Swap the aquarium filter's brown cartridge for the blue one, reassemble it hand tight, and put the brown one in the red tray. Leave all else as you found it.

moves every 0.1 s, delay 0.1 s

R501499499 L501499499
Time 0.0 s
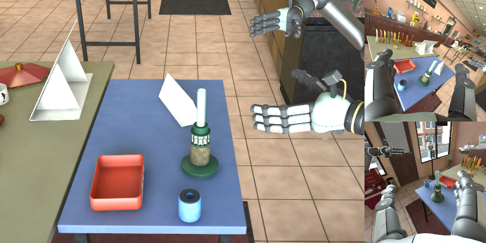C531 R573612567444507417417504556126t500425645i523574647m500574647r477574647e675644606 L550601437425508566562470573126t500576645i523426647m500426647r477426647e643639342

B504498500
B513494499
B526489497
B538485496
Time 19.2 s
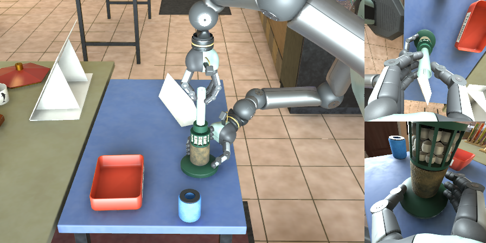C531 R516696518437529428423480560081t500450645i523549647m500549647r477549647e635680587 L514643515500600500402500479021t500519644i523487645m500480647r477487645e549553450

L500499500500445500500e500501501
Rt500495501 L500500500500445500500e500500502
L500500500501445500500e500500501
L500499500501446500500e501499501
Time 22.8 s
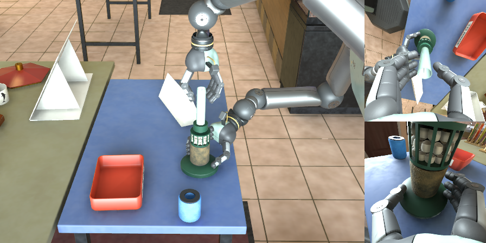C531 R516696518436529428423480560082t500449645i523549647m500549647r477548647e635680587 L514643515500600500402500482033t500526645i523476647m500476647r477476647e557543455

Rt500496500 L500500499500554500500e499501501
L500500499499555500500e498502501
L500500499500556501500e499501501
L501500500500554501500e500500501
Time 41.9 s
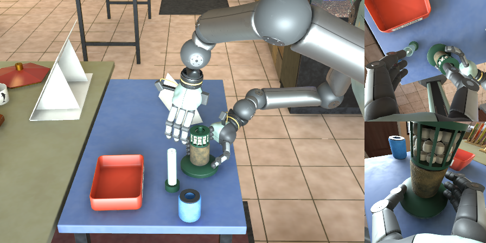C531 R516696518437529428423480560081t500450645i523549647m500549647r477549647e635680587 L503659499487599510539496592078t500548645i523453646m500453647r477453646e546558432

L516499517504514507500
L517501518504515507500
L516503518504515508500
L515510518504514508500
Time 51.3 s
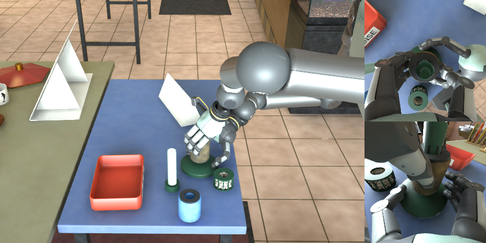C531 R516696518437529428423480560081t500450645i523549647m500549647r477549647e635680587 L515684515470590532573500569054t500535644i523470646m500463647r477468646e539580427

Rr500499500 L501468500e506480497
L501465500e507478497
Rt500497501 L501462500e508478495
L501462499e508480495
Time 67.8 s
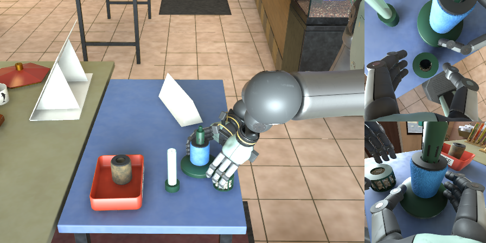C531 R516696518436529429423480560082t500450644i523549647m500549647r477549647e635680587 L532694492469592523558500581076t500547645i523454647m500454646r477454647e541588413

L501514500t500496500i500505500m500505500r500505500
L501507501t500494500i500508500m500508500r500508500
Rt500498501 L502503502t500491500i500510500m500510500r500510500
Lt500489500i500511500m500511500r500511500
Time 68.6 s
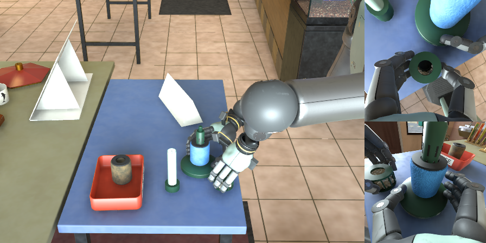C531 R516696518437529428423480560081t500450645i523549647m500549647r477549647e635680587 L533700492469592523558500581057t500538645i523468646m500463647r477467646e540593414

L500491500t500489498m500507499r500503500
L500481500t500488498i500506500m500512499r500507500
L500469501m500513498r500508499e503475499
Rt500498499 L499459503i500505500m500514498r500509499
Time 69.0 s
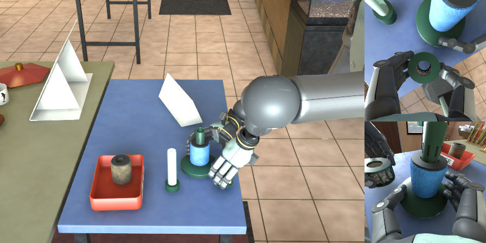C531 R516696518437529428423480560081t500450645i523549647m500549647r477549647e635680587 L532692492469592523558500581055t500535644i523470646m500462647r477467646e541587413

L496454507499502500500t500488498r500508499
Rr500498500 L492452511500503500500r500507499
L488453516500504500500
L484457521500505500500
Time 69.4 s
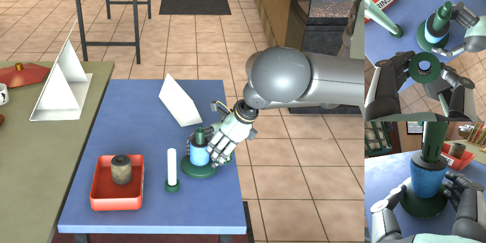C531 R516696518437529428423480560081t500450645i523549647m500549647r477549646e635680587 L530674496469592524561500579055t500536645i523471646m500463647r477468646e543577413

L480464527500507499500e502479515
Rt500497500 L475468531500508500500
L476479530500507500500
L479488527500507500500
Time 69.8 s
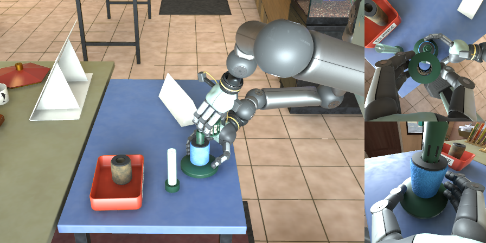C531 R516696518437529428423480560081t500450645i523549647m500549647r477549646e635680587 L520659508472592527569500573055t500536645i523471646m500463647r477468646e544568418

L487499517
Rr500497501 L494507506500502501500
L499506500
Rt500498501
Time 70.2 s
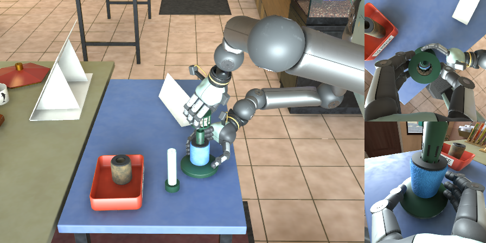C531 R516696518437529428423480560081t500450645i523549647m500549647r477549647e635680587 L515660514474592528573500569055t500536645i523471646m500463647r477468646e543568425

hold
L500499500
Rr500497500 L500500500
L500504501499500500500
Rt500497500 L500508501498500500500
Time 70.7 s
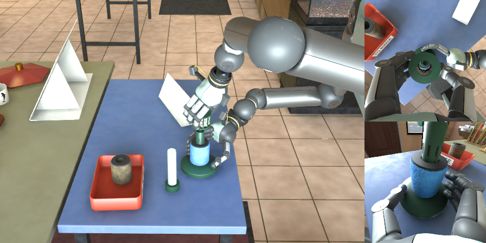C531 R516696518437529428423480560081t500450645i523549647m500549647r477549647e635680587 L515660514473592528573500569055t500536645i523471646m500463647r477468646e542569425

L500511501
L500513500
L501513499
Rt500497499 L501514499
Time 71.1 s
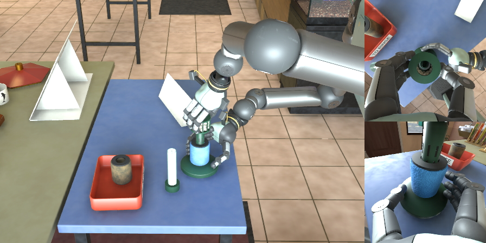C531 R516696518437529428423480560081t500450645i523549647m500549647r477549647e635680587 L515666515473593526573501569055t500536645i523471646m500463647r477468646e541572427

L500517499
L500519499
L500516500
L501513500
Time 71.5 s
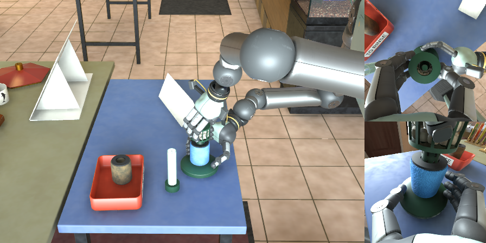C531 R516696518436529428423480560081t500450645i523549647m500549647r477549647e635680587 L515672515473593526573501569055t500536645i523471646m500463647r477468646e540575428

L501509500
L501507499t500490498i500502499m500509499r500505499
Lt500497500i500501500m500503500r500502500
L500503499t500501500i500499500m500499500r500499500
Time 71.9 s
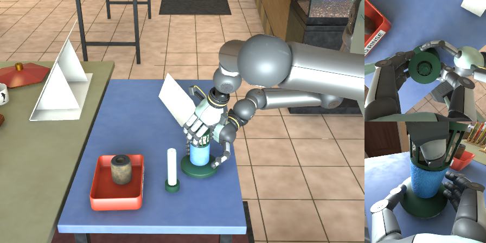C531 R516696518436529429423480560081t500450645i523549647m500549647r477549647e635680587 L515676515473593527573501569055t500536645i523471646m500463647r477468646e539578429

hold
Lt500501500i500499500m500499500r500499500
Li500498500m500499500r500498500
Lt500503500i500496500m500497500r500496500
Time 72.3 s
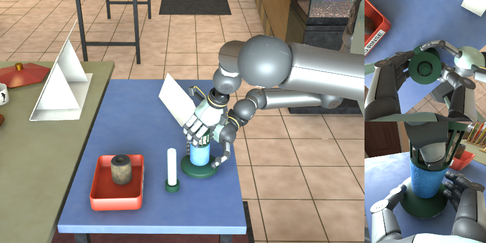C531 R516696518436529428423480560081t500450645i523549647m500549647r477549647e635680587 L515677515473593526573501569058t500538645i523470646m500462647r477467646e539578429

L501500500t500506500i500492500m500494500r500492500
L501499500i500491500m500495500r500494500
Rt500498501 Lt500503500m500498500
L500498500m500501500
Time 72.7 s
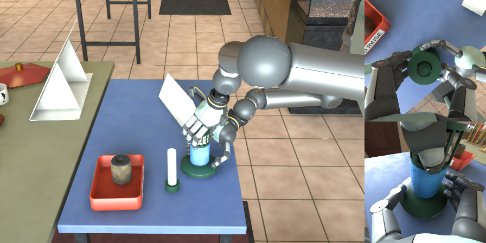C531 R516696518437529428423480560082t500450645i523549647m500549647r477549647e635680587 L515677515473593526573501569068t500542645i523463646m500457647r477460646e539578429

L500491500m500502500
L501482499m500503500
Rt500498500 L501470498500499500500m500502500e506481497
L498462497499498499500t500498500i500502500r500502500e508476497
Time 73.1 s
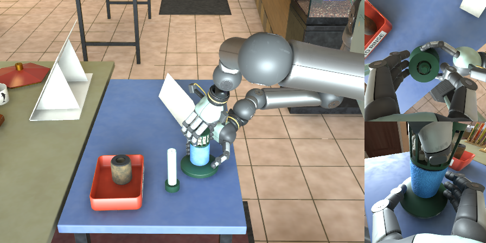C531 R516696518437529428423480560081t500450645i523549647m500549647r477549647e635680587 L515673515473593527573501569067t500542645i523460646m500458647r477460646e540576428

L493469491498493496500t500495500i500505500m500504500r500505500e507481498
L487480484497488493500m500505500
L483490481497485492500t500495500i500505500m500505500r500505500
L483496481497485492500t500495500m500505500r500504500
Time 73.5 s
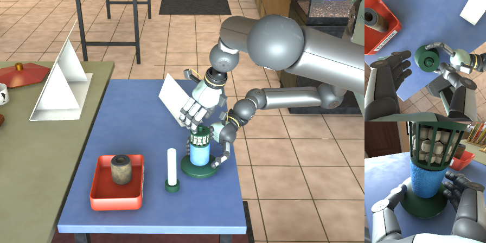C531 R516696518437529428423480560081t500450645i523549647m500549647r477549647e634680587 L511660510477595520563499578059t500539645i523464646m500462647r477464646e543568427

Rt500498499 L484499481496485492500t500498500i500501500m500501500r500501500
L484500481496485492500t500493499i500503500m500503499r500503500
L484502481496485493500t500499500i500500501m500501500r500500501
L484503481496485493500t500495500i500502500m500503500r500503500
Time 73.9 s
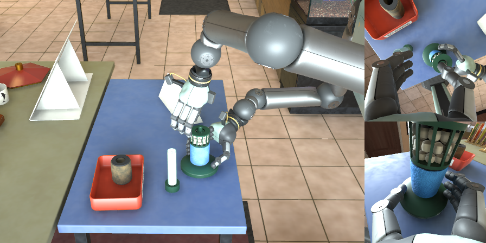C531 R516696518437529428423480560081t500450645i523549647m500549647r477549647e635680587 L504660501485598511543497590051t500534644i523467646m500466646r477466646e542568429

L484503480497485492500t500501500i500500501m500501500r500501500
L484504480497485492500m500501500
L486507482497486493500t500502500r500499500e498500514
L488509486497488494500e499498516
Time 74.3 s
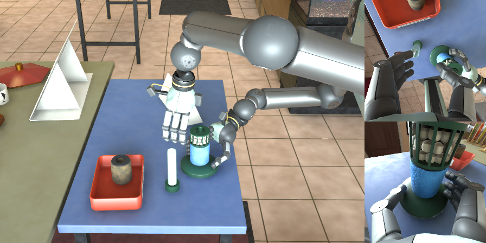C531 R516696518436529429423480560081t500450644i523549647m500549647r477549647e635680587 L497662493495600503521498598049t500534644i523467647m500467646r477468646e541570433

L491509491498493497500
L496510495499493498500i500500499
Rt500498501r500497500 L499506497499476499500
L500501499500456500500e499503501
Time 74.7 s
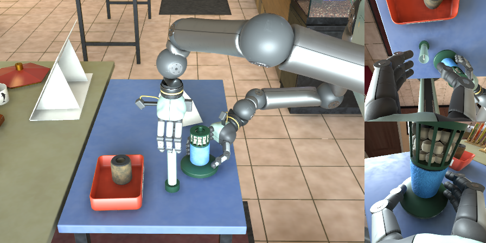C531 R516696518437529428423480560081t500450644i523549647m500549647r477549647e635680587 L494666489501600500504500600050t500534644i523467647m500467646r477467646e540572435

L500500500500448500500
L501500500500446500500e499503501
L501500499500445500500e500500500
Rt500497500 L500499499500446500500e501498501
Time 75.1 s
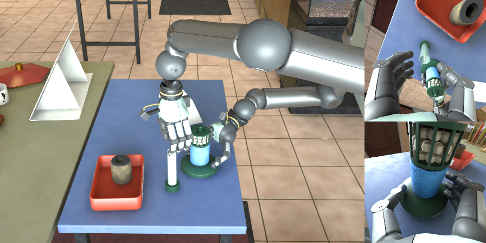C531 R516696518437529428423480560081t500450645i523549647m500549647r477549646e635680587 L494666489500600500432500574050t500534644i523467646m500467646r477467646e540572435

L500500500501446500500e500499502
L500500500501446500500e500500501
L501500500500445500500e499503501
L501500500500445500500e499503502
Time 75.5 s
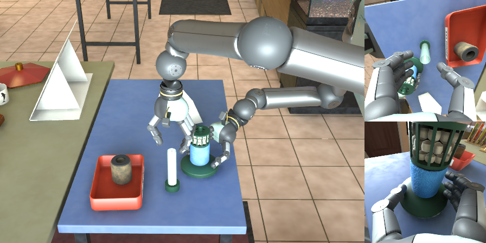C531 R516696518437529428423480560081t500450645i523549647m500549647r477549646e635680587 L494666489500600500400500501050t500534644i523467646m500467646r477467646e540572435

L500499500501445500500e500499502
L500499499501446500500e500499502
L501500499500445499500e500501502
Rt500497499 L501500499500445499500e499503502
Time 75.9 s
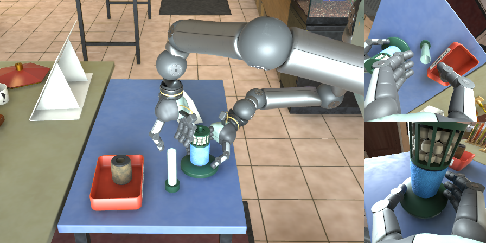C531 R516696518437529428423480560081t500450645i523549647m500549647r477549646e635680587 L494666489500600500432500427050t500534644i523467646m500467646r477467646e540572435

L500500500500445500500e499503501
L500500500501444500500e500500501
L501500500501444500500e500500501
Rr500497501 L501499500500445500500e500499502
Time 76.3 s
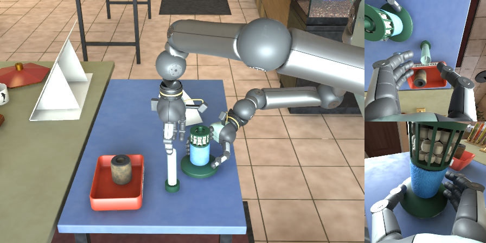C531 R516696518436529428423480560081t500450645i523549647m500549647r477549646e635680587 L494666489500600500509500400050t500534644i523467646m500467646r477467646e540572435

L500499500500446500500e499502502
L500500500501446500500e500500501
L501500499501455500500
Rt500498500 L501499499500467500500
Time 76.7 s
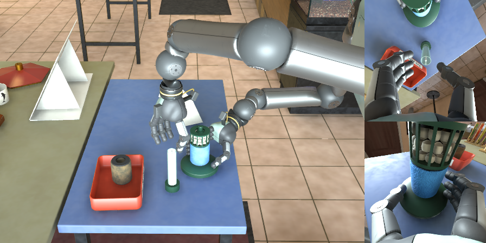C531 R516696518436529429423480560082t500450644i523549647m500549647r477549647e635680587 L494666489500600500577500436050t500534644i523467646m500467646r477467646e540572435

L500500499500482500500
L500500500500494500500
Rr500497500
hold
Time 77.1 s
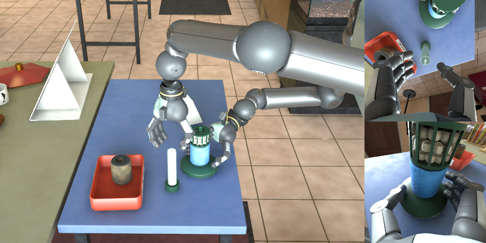C531 R516696518437529428423480560082t500450644i523549647m500549647r477549647e635680587 L494666489500600500590500456050t500534644i523467646m500467646r477467646e540574435

Rt500498501 L500501499
L500508499
L500517500t500499500i500501500m500501500r500502500
L500523500t500496500i500504500m500505500r500505500
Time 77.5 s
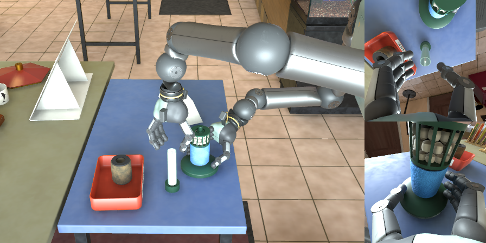C531 R516696518437529428423480560081t500450645i523549647m500549647r477549647e635680587 L494669489500600500589500455050t500534644i523467646m500467646r477467646e539576435

L500526500e497512503
Rt500498500 L501523500t500496500i500504500m500505500r500505500
L501516500t500496500i500504500m500504500r500504500
L500508500t500498500i500501500m500501500r500501500
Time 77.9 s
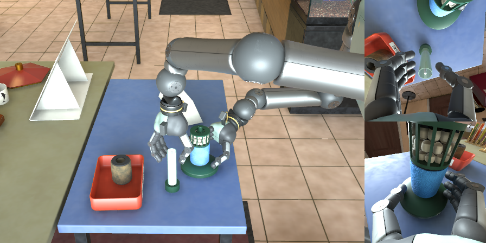C531 R516696518437529428423480560081t500450645i523549647m500549647r477549647e635680587 L494679489500600500589500455040t500531645i523471646m500473646r477473646e538581436

Lt500495500i500502500m500502500r500502500
Lt500498500i500502500m500501500r500501500
Lt500498500i500501500
Rt500498499 Lt500495499i500503500m500503500r500503500
L501499499t500498500
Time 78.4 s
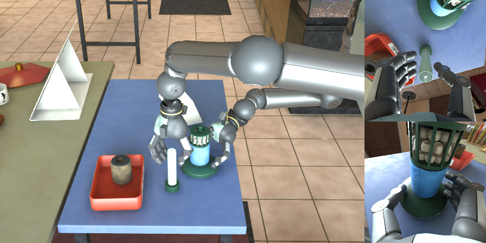C531 R516696518437529428423480560081t500450645i523549647m500549647r477549647e635680587 L494680489500600500589500455035t500527644i523474646m500474646r477474646e538581436

Lt500495500i500505500m500505500r500506500
Lt500493500i500508500m500508500r500508500
Lt500490500i500510500m500510500r500510500
Rt500498500 Lt500494500i500506500m500504500r500505500
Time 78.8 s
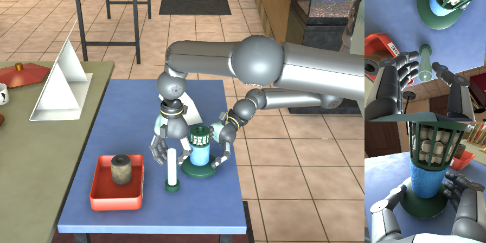C531 R516696518436529428423480560081t500450644i523549647m500549647r477549647e635680587 L494680489500600500589500455024t500522644i523479646m500480646r477481647e538581436

Lt500502500i500504500m500499500r500505500
Lt500499500i500499500m500503499r500501500
Lt500495498i500501499m500506498r500502499
Lt500490497i500503499m500507498r500503499
Lt500490497m500507498
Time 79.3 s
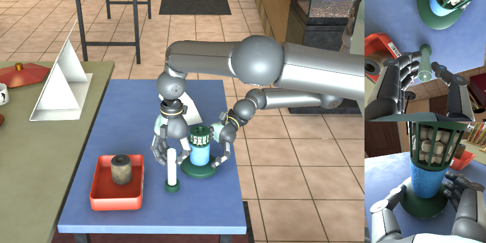C531 R516696518437529428423480560081t500450644i523549647m500549647r477549647e635680587 L494680489500600500589500455022t500520645i523484646m500481647r477486646e538581436

Rt500498501 Lr500502499
Lm500509497r500502499
Li500501500
Li500501500m500510498
Rt500498500
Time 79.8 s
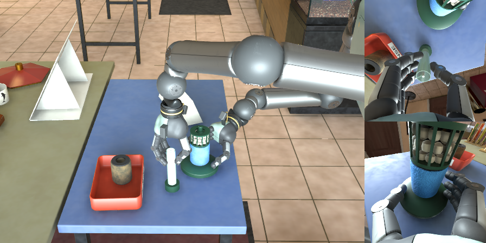C531 R516696518437529428423480560081t500450645i523549647m500549647r477549647e635680587 L494680489500600500589500455021t500518644i523487645m500479647r477489645e538581436

L501499500
L501492500
L501482500
L502469502500499500500i500501500m500512496r500501500
L505459505500498500500e507473503
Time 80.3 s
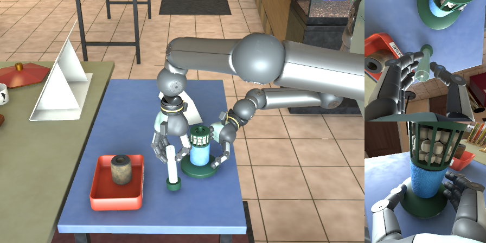C531 R516696518437529428423480560081t500450645i523549647m500549647r477549647e635680587 L494676489500600500589500455021t500517644i523488645m500479648r477489645e538579435

L509455510500496500500e510466507
Rr500497500 L513454516500494500500e512465512
L518458522500492499500e512470515
L521462526500490499500e511475516
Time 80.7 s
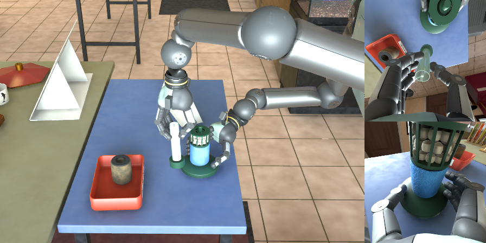C531 R516696518437529428423480560081t500450645i523549647m500549647r477549647e635680587 L497657494500600500592500461020t500518644i523489645m500479648r477490645e542565437

Rt500498499 L525466530500489499500e513475518
L526471531500488500500e511480520
L526479531500488500500e508489519
L523487528500490500500e507492518
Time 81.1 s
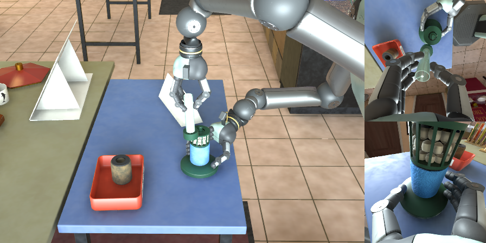C531 R516696518437529428423480560081t500450645i523549647m500549647r477549646e635680587 L509641508500600500598500479020t500518644i523489645m500479648r477490645e548554447

L515498517500493499500e504495513
L507506507e501498506
L502507501e500501502
hold
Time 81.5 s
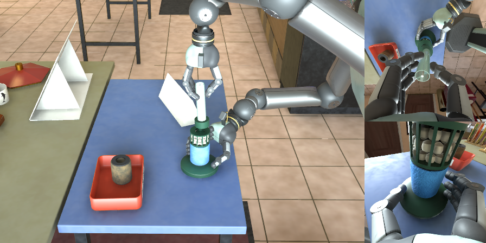C531 R516696518437529428423480560081t500450644i523549647m500549647r477549646e635680587 L515640515500600500599500487020t500518644i523489645m500479648r477490645e550552450

Rt500498501r500496501
hold
L500500499500500501500
L501500500500500503500
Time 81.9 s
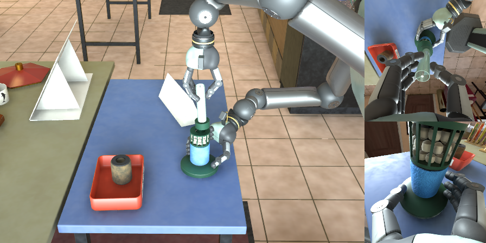C531 R516696518437529428423480560081t500450645i523549647m500549647r477549647e635680587 L515641515500600500599500487020t500518644i523489645m500479648r477490645e550552450

Rr500496500 L502499500501500505500
L502500500501500505500
L502503500500500503500e497504498
L501505500500500502500e495507500
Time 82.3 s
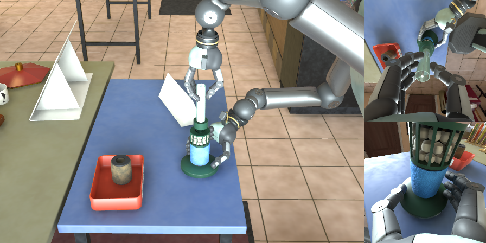C531 R516696518437529428423480560081t500450645i523549647m500549647r477549647e635680587 L515642515494600500599506487020t500518644i523489645m500479648r477490645e549552448

L500505499500503501500t500495499m500509497e496506499
L500503499500523500500t500498499m500503499e500500497
L500503499500544500500t500499500m500501500
L500502499500554500500m500501500
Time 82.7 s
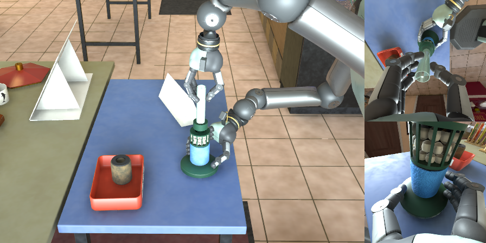C531 R516696518436529428423480560081t500450645i523549647m500549647r477549647e635680587 L515643515493600502594507465021t500518644i523489645m500479647r477490645e549553447

Rt500497499 L500502499499556500500t500499500e506491499
L499502500498557500500
L499502501498556499500
L499502501498556499500e508490512
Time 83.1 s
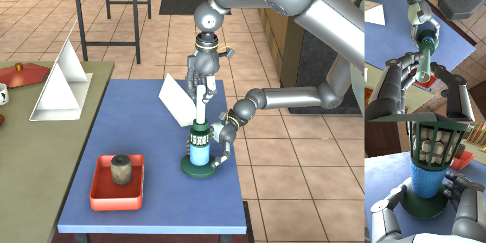C531 R516696518436529429423480561081t500450645i523549647m500549647r477549646e635680587 L515643515498600505528505404022t500519644i523489645m500479648r477490645e552549447

L498502500498556500500t500498500m500502500
L498502501498556500500t500497500
Rt500497500 L497501501497556501500t500498500i500498501m500504499r500497502
L497501502498556502500t500495499i500500501m500505498r500499501e506495513
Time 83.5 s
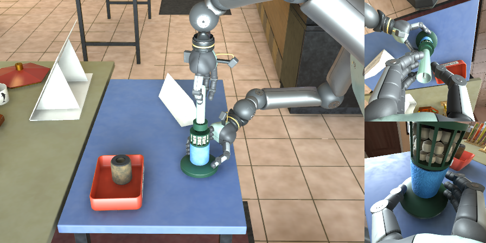C531 R516696518436529429423480561081t500450645i523549647m500549647r477549646e635680587 L515643514501600501448502414022t500519645i523488645m500479648r477490645e556544453

L498502502498555502500t500495498e502500508
L498501501499556501500e500502505
L499501502500556500500t500497499e499502503
L500501502500556500500i500499500m500505499e500500503
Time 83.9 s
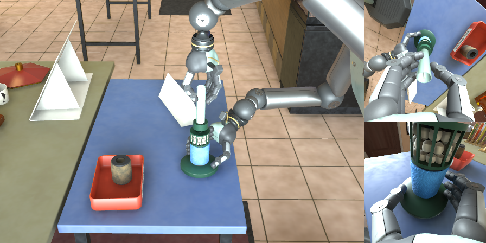C531 R516696518436529429423480561081t500450645i523549647m500549647r477549646e634680587 L514643515500600500402500479022t500518644i523488646m500479647r477489646e557543455

L500501502500557501500t500498500e500500503
Rt500497501r500495501 L501501502500556501500e500501502
L501501502500556500500e500501502
L501501501500555500500e500501502
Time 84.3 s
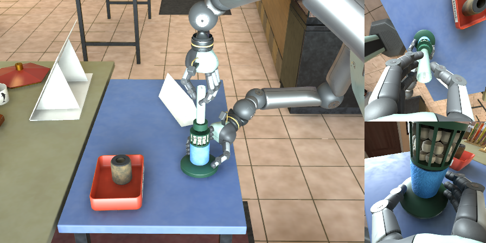C531 R516696518436529429423480560081t500450645i523549647m500549647r477549647e635680587 L514643515500600500419500559022t500518644i523487646m500479647r477489646e557543455

L502501501500555500500e499501501
Rt500497500 L502501501500556500500e498502501
L502501501500556500500t500498499m500505499r500499500e499501502
L502501500500556501500e500501501
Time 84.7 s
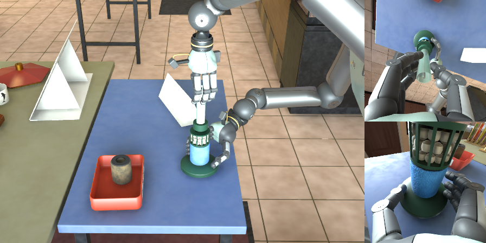C531 R516696518436529429423480560081t500450645i523549647m500549647r477548647e635680587 L514643515500600500478500598022t500518644i523487646m500479647r477489646e557543455

Rr500496500 L502501500499556501500t500499500e499502500
L502501499499555500500t500498500
Rt500497499 L502501499500555500500t500497499i500501499m500506498r500501499e501499502
L502501498500555500500r500501500
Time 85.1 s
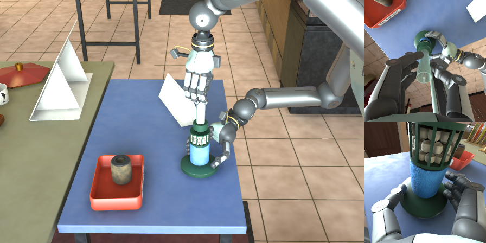C531 R516696518436529428423480560081t500450645i523549647m500549647r477548647e635680587 L514643516500600500566500575022t500518644i523488646m500479647r477488646e558542456

L501501498500553500500i500501500
L501501498499544500500t500496499r500501500
L500501498499534500500t500494499i500501500m500506499
L500500498500518500500
